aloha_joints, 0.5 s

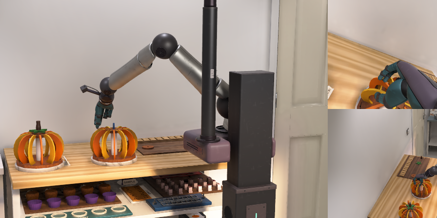R joints -77 49 -38 83 -16 30 87, 523 432 171, 14 16 -98, 96 -27 9, 32, tips 14 25 125, 24 70 126, 6 73 126, -10 41 63, -22 40 57. Torso joints 771. Base. Camera -1806 967 637, 93 -34 -17, -34 -94 0
[-1.337, 0.851, -0.670, 1.451, -0.280, 0.527, 1.512, 0.33, 0.014, 0.025, 0.125, 0.024, 0.070, 0.126, 0.006, 0.073, 0.126, -0.010, 0.041, 0.063, -0.022, 0.040, 0.057, 0.771, 0.000, 0.000, 0.000]

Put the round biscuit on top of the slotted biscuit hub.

[-1.141, 0.727, -0.627, 1.535, -0.276, 0.519, 1.292, 0.71, 0.015, 0.005, 0.124, 0.024, 0.088, 0.126, 0.006, 0.088, 0.125, -0.010, 0.040, 0.066, -0.021, 0.039, 0.060, 0.771, 0.000, 0.000, 0.000]
